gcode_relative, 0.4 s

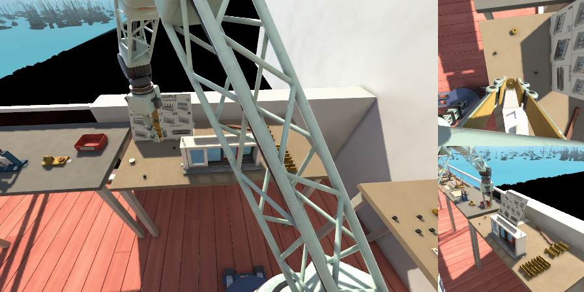R 726 472 241, 1 1 -100, 97 -25 1, 28. Base. Camera 62 205 783, 72 -5 -69, -7 -100 0

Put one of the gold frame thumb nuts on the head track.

G91 G1 X-1.0 Y-69.6 Z30.5 A-0.1 B0.4 C16.0 S0.0
